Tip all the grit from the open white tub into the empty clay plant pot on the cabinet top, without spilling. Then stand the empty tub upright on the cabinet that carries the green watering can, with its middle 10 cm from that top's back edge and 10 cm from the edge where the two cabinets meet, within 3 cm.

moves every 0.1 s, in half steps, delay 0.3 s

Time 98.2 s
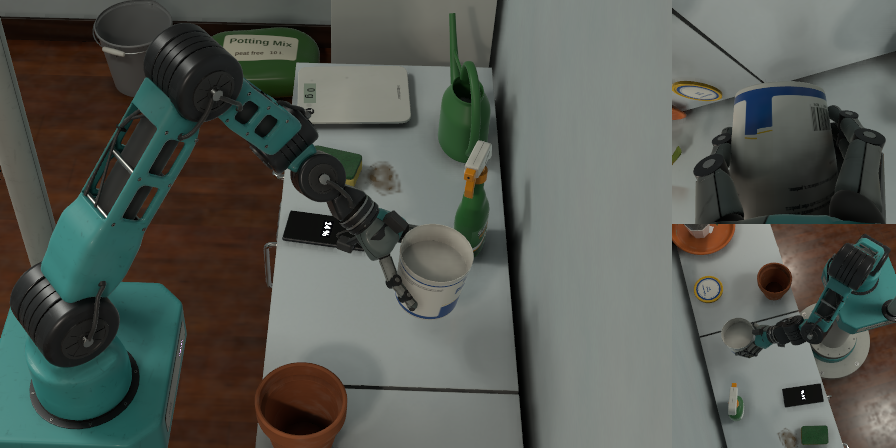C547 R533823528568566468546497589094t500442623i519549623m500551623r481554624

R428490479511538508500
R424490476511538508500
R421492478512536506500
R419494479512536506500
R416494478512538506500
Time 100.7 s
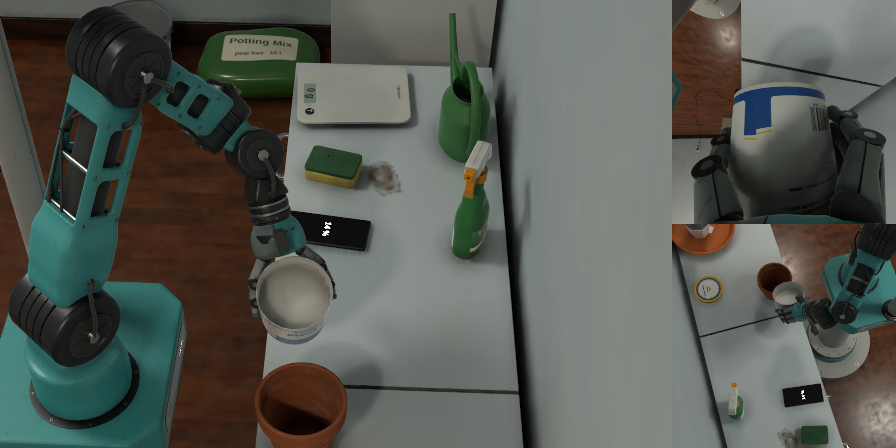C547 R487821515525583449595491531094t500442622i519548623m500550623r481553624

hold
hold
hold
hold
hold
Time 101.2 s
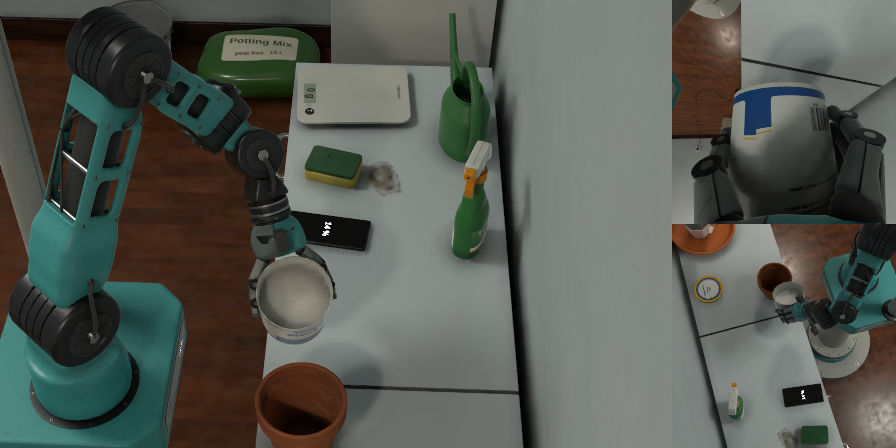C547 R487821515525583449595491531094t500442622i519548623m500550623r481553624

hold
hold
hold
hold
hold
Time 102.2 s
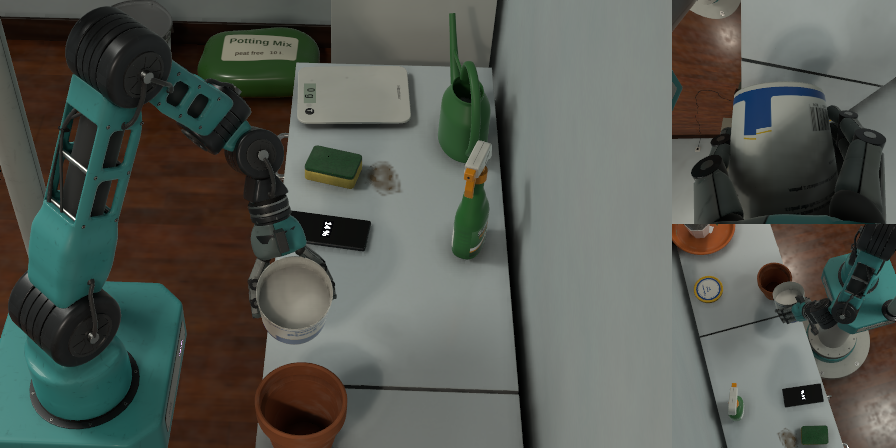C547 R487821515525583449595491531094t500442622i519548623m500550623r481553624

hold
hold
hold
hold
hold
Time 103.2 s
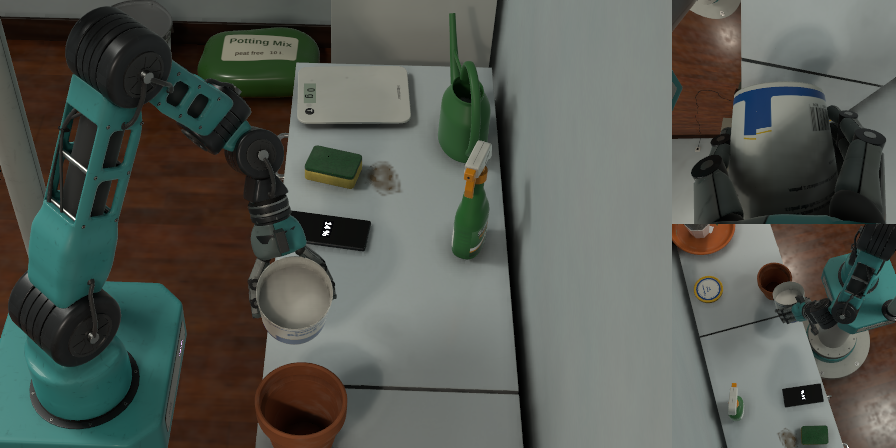C547 R487821515525583449595491531094t500442622i519548623m500550623r481553624

hold
hold
hold
hold
hold
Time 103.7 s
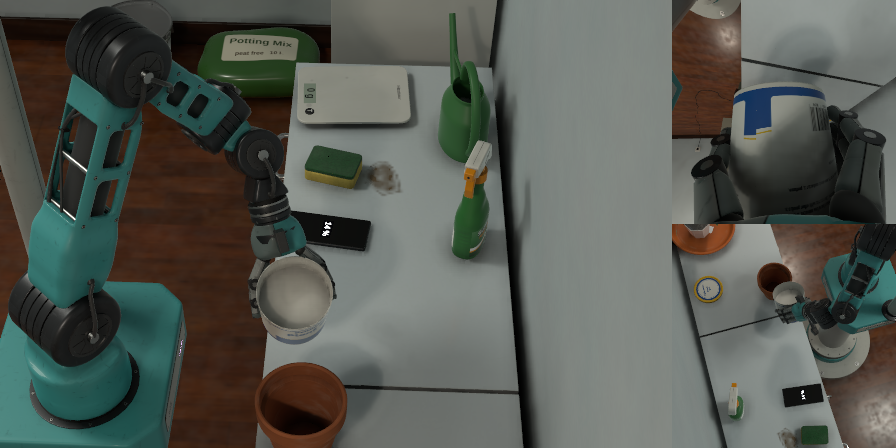C547 R487821515525583449595491531094t500442622i519548623m500550623r481553624

hold
hold
hold
hold
hold
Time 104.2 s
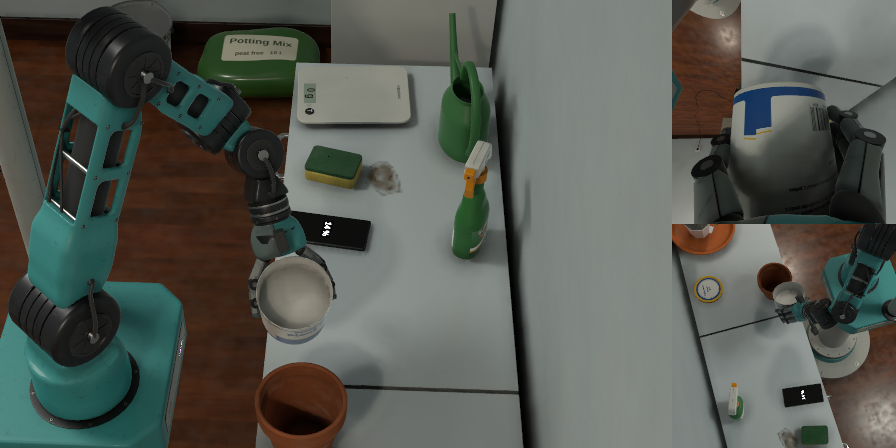C547 R487821515525583449595491531094t500442622i519548623m500550623r481553624

hold
hold
hold
hold
hold
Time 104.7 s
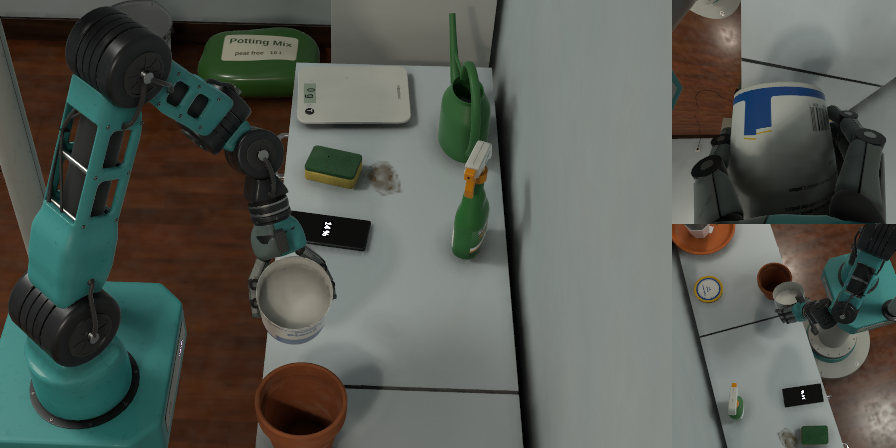C547 R487821515525583449595491531094t500442622i519548623m500550623r481553624

hold
R502496499504500500500
R503494496512502501500
R504494494523504502500
R505492493532504502500
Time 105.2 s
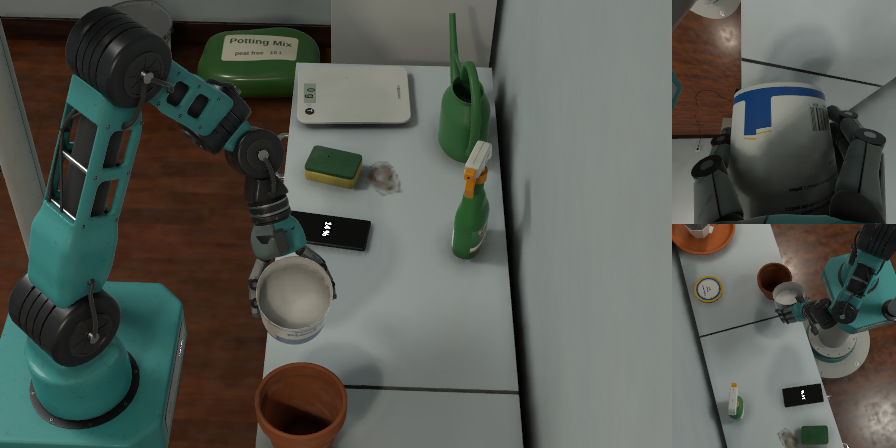C547 R487821514525583450595491531094t500442622i519548623m500550623r481553624

R506490490536504501500
R508488489536506501500
R507488488538506502500
R508488485538506502500
R506488484538506502500
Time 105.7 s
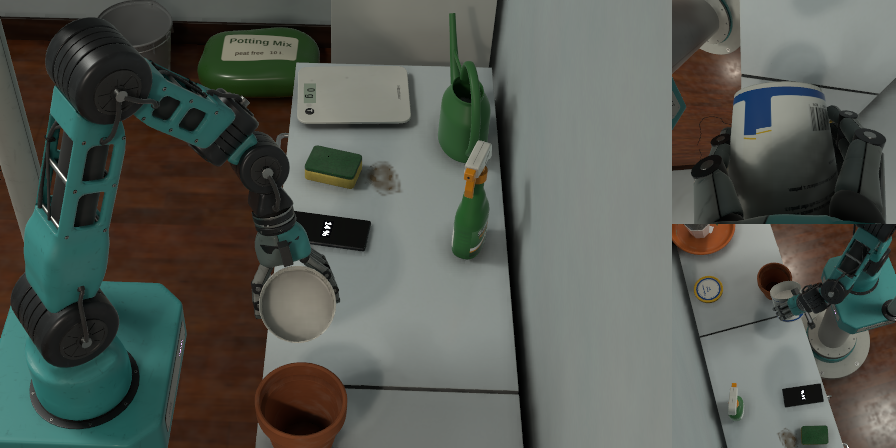C547 R489820513522594474596485524094t500442622i519548623m500550623r481553624

R506488484538506500500
R506488484538506500500
R507490481538504500500
R505488482535504499500
R503488483532506498500
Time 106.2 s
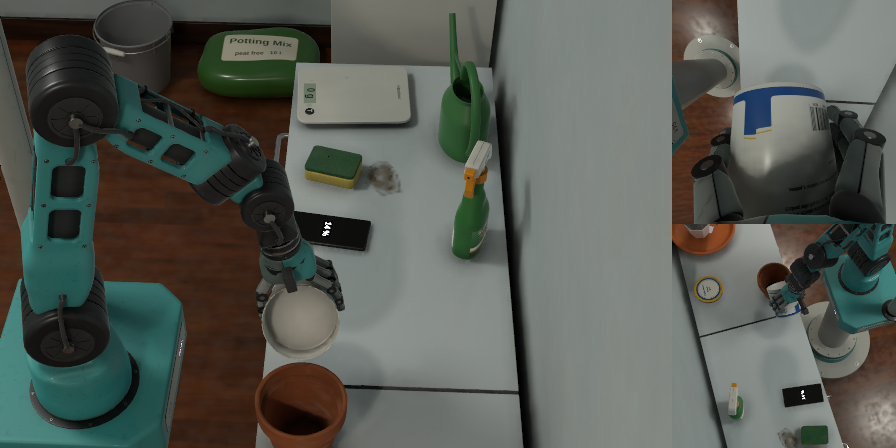C547 R490818510520598506597479512094t500442622i519548623m500550623r481553624

R504488485528504498500
R504490485526504499500
R503490488524504500500
R501492488520502499500
R499492489517502499500
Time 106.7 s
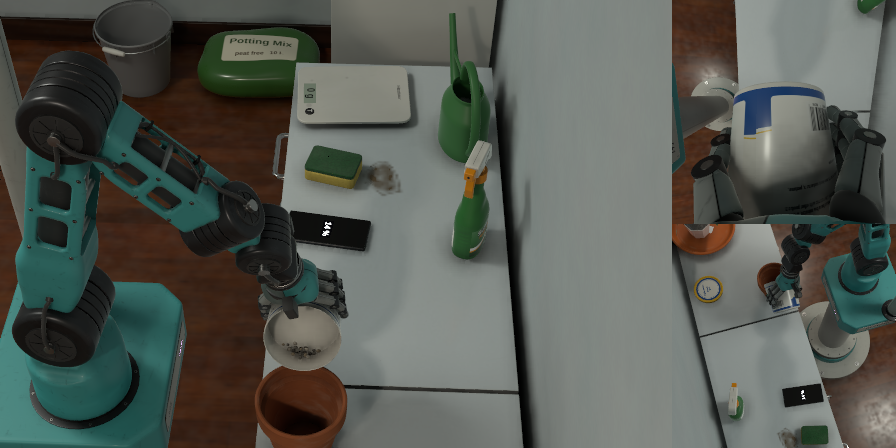C547 R492815506522592532597476502094t500442622i519548623m500550623r481553624

R499492489517502499500
R500494491515502499500
R503494492515502499500
R500492491515502499500
R499492489514502498500
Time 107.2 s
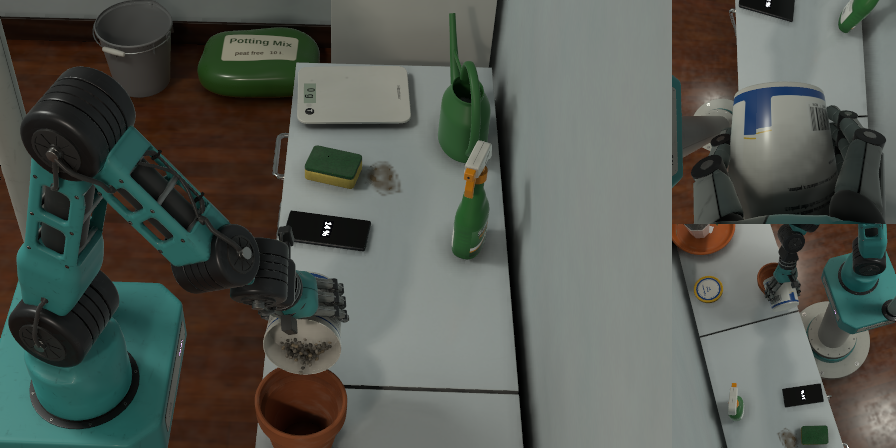C547 R492814504524585546597475496094t500442622i519548623m500550623r481553624

R500492491514502498500
R500492491515502499500
R500492491515502499500
R499492489514502498500
R499494489514502498500
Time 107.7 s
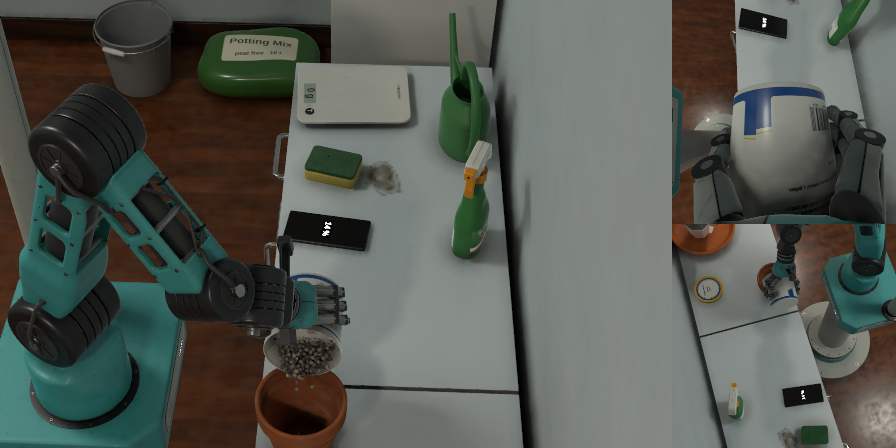C547 R492812502526578557596475490094t500442622i519548623m500550623r481553624

R499494489513502500500
R500494491513504500500
R501492488514504498500
R499492489514502498500
R498494487514502498500
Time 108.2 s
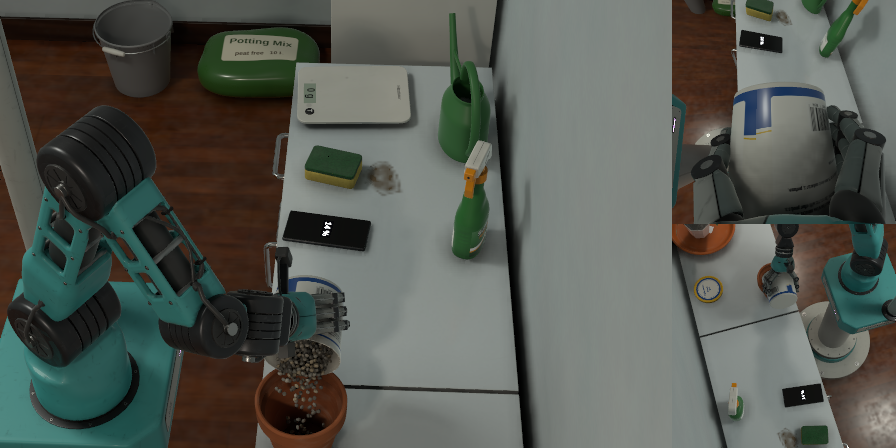C547 R493811500528570566596476485094t500442622i519548623m500550623r481553624

R498494487514502498500
R498494487514502498500
R499494489514502498500
R501496488514502498500
R500496487514502498500
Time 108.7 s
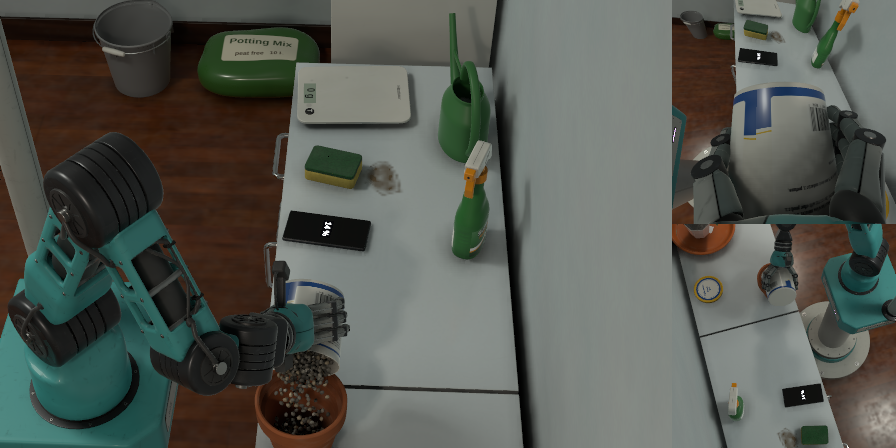C547 R492809497531560574595476480094t500442622i519548623m500550623r481553624

R498496487515502499500
R497496488515502499500
R498496487516502497500
R499498483518502496500
R498498481521504497500
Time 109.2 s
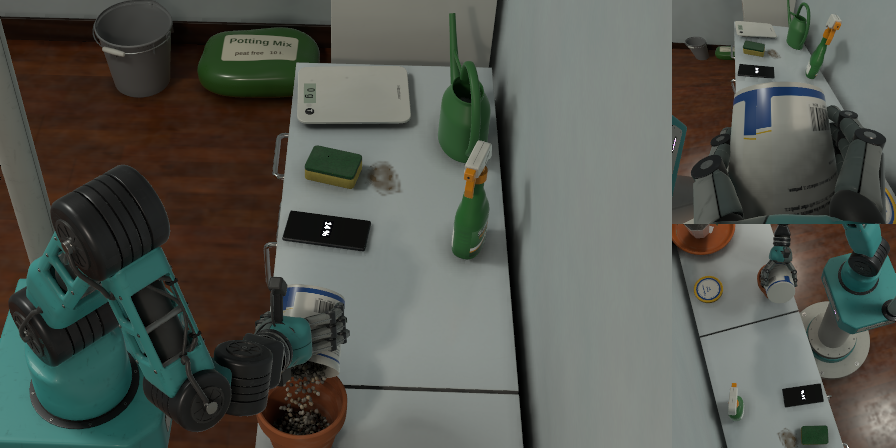C547 R492807494533549581594478475094t500442622i519548623m500550623r481553624

R498498481522504496500
R496498482521504497500
R497500484516502497500
R499500489512502497500
R500500496506500499500
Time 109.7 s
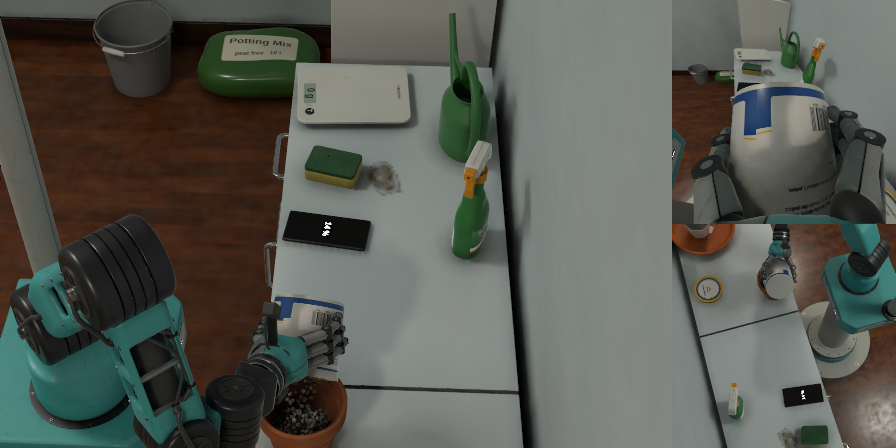C547 R492806489537532587593480468094t500442622i519548623m500550623r481553624

hold
hold
hold
hold
hold
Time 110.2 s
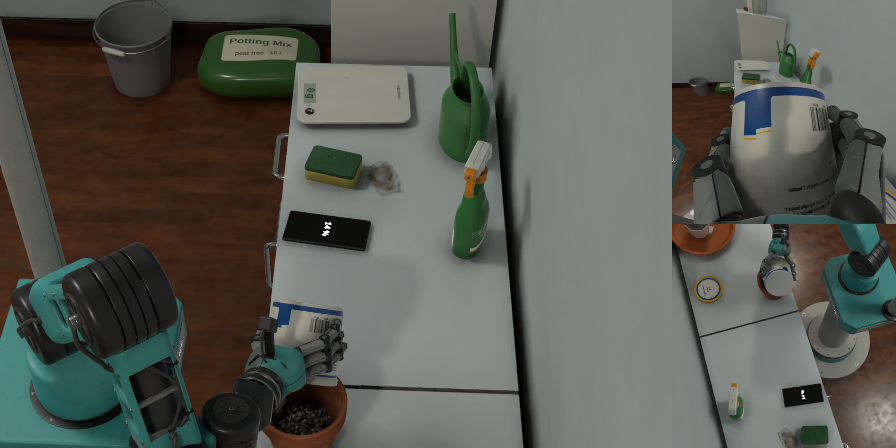C547 R492806488538527588592480467094t500442622i519548623m500550623r481553624

hold
hold
hold
hold
hold
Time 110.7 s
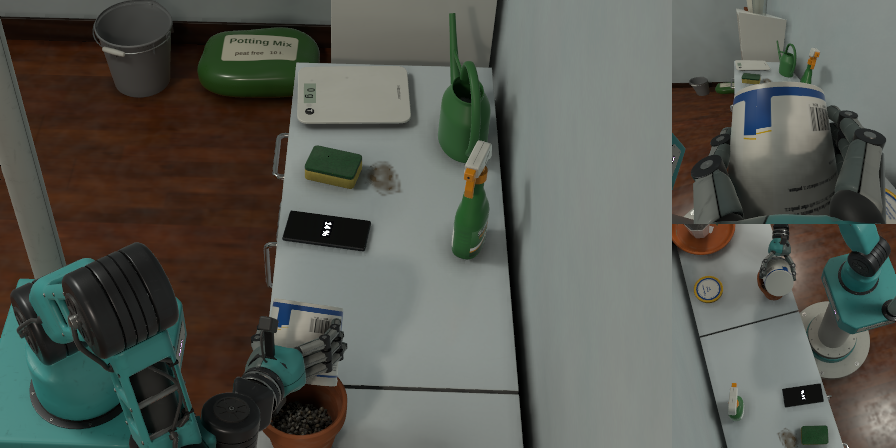C547 R492806488538527588592481467094t500442622i519548623m500550623r481553624

R502500504494500501500
R502500508487498502500
R502500514479496503500
R503502521469496506500
R502502523463496506500
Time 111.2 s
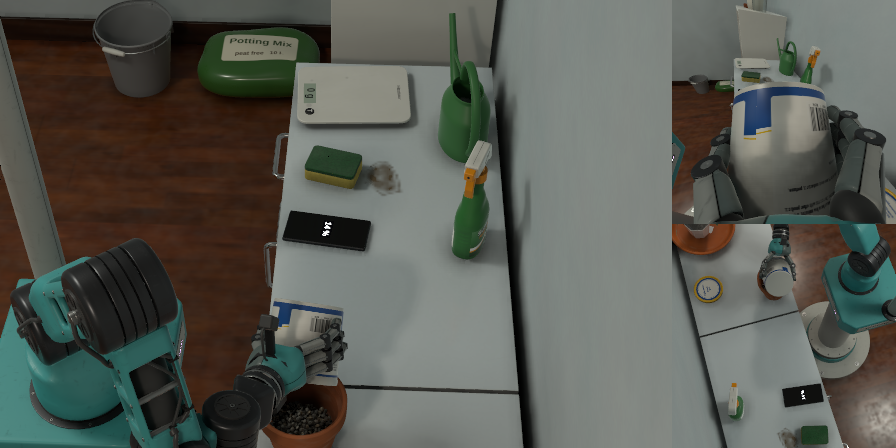C547 R492806489537531587592480468094t500442622i519548623m500550623r481553624

R502502523463494506500
R506502522463492506500
R511504523462492505500
R517504523462492505500
R522504523462490505500
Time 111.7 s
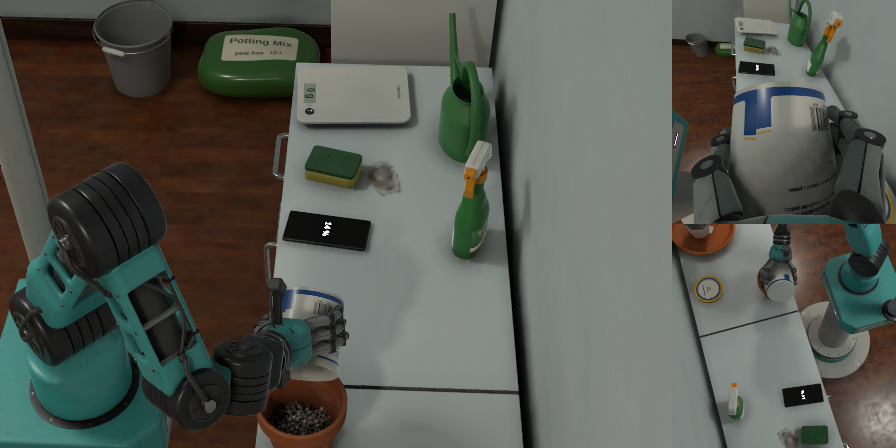C547 R493808494530558575595477480094t500442622i519548623m500550623r481553624

R525504526461488503500
R528506526463486502500
R532506525462486500500
R536506525464486499500
R537504527464486499500
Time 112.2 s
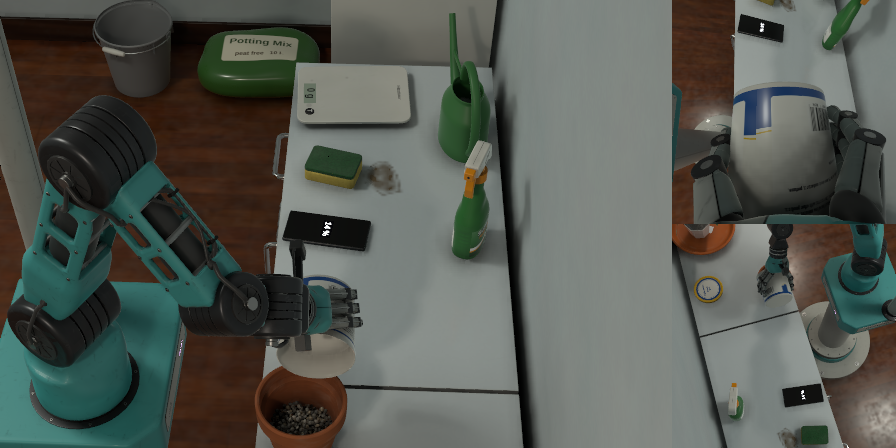C547 R498810500522582554597475498094t500442622i519548623m500550623r481553624

R537504527463486498500
R539506526463484498500
R539510526465484497500
R542514527464484495500
R540514528463486493500
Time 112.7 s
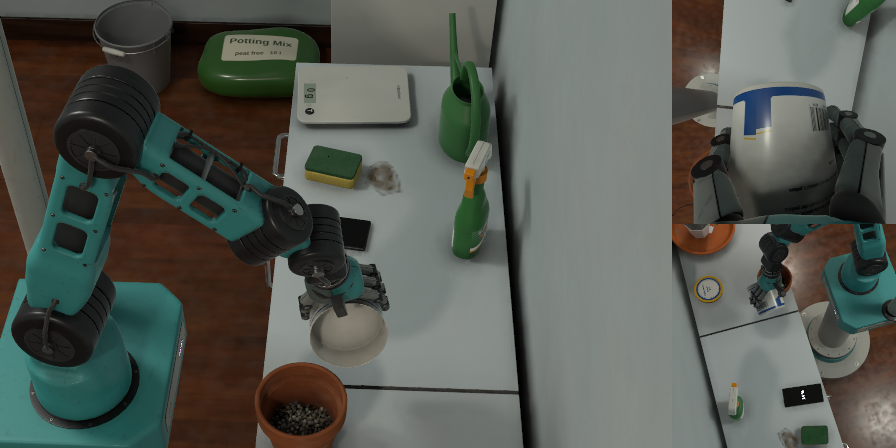C547 R508811506517595527595477519094t500442622i519548623m500550623r481553624

R542516527465484492500
R542520527465484492500
R542522527464484490500
R542524527466484490500
R542524527466484490500
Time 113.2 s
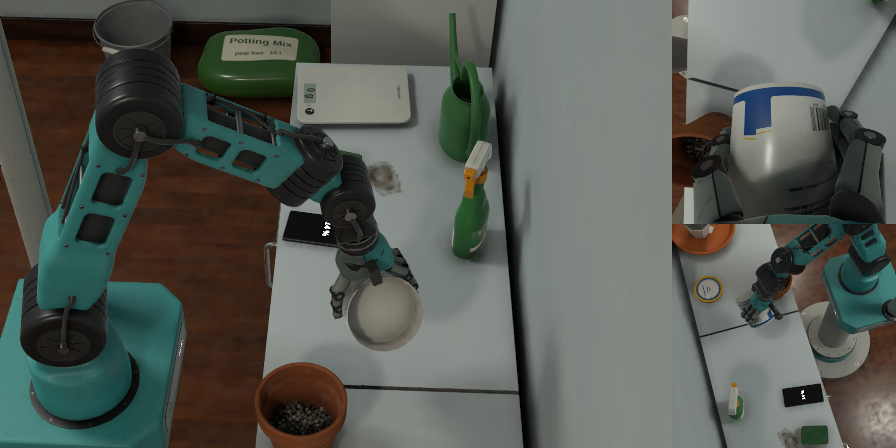C547 R519816512521598498590481539094t500442622i519548623m500550623r481553624

R542528527465484488500
R540530528466484485500
R539532526466486485500
R537534527466486485500
R537538527468484484500
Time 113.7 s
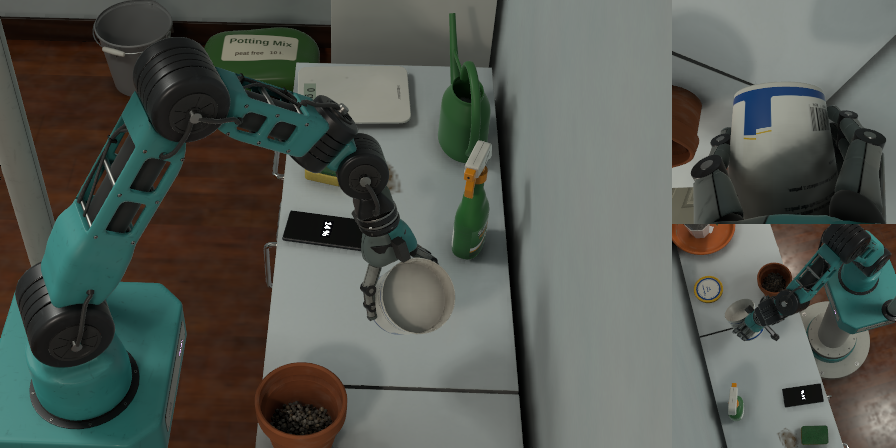C547 R530822519533590473581487557094t500442622i519548623m500550623r481553624

R537542527470484483500
R537546527469486482500
R535552527468486480500
R535558527469484482500
R528562522477488484500
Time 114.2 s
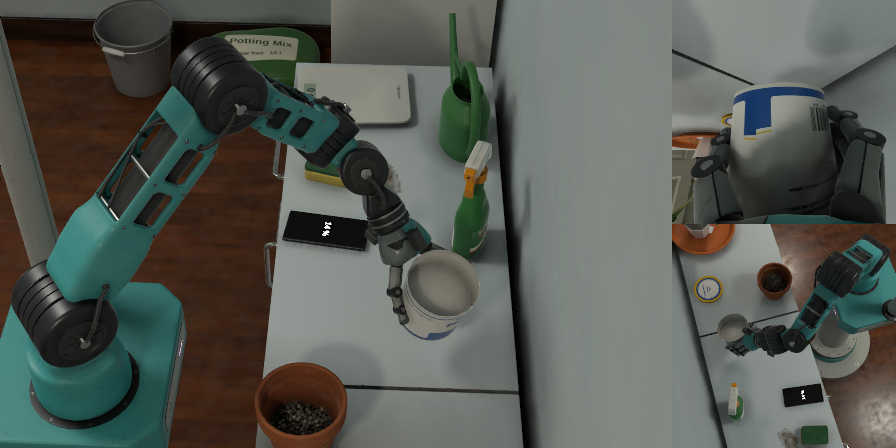C547 R541832526550573454571495570094t500442622i519548623m500550623r481553624

R521562516484492490500
R511550510492494493500
R504538503
R500524500
R500516500
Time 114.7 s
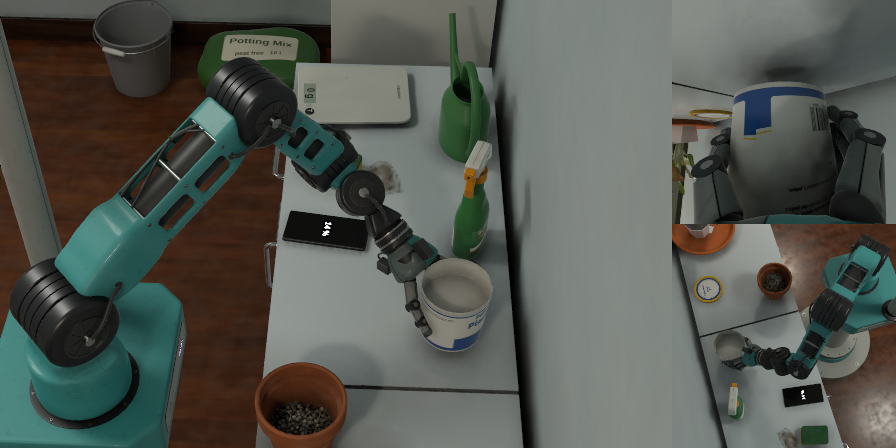C547 R548847531563557447564500577094t500442622i519548623m500550623r481553624

hold
hold
hold
Rt500517503i500490501m500489501r500493501
Rt500499500i500500501m500500501r500500501
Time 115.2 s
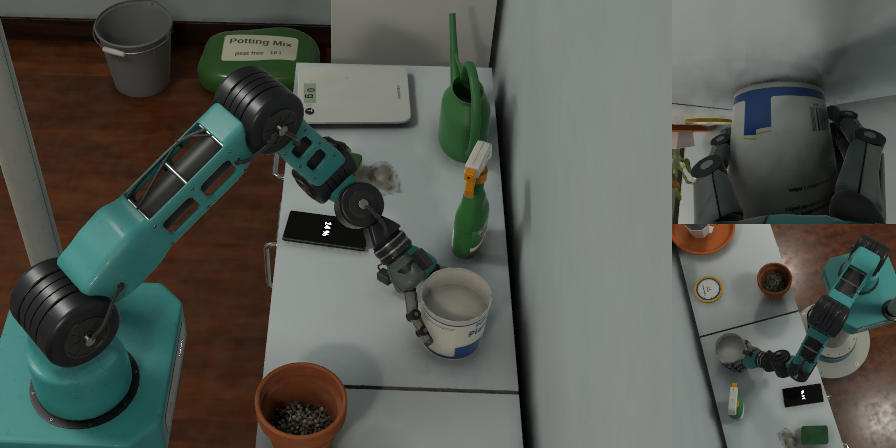C547 R548851531563557448564500577095t500441622i519548623m500551623r481553624

Ri500501500m500501500r500501500
hold
Rt500500501i500501500m500501500r500501500
hold
Rt500496500i500505500m500505500r500505500
Rt500494499i500511500m500510500r500509498
Rt500492496i500515498m500512498r500512495
Ri500513497m500510497r500511494
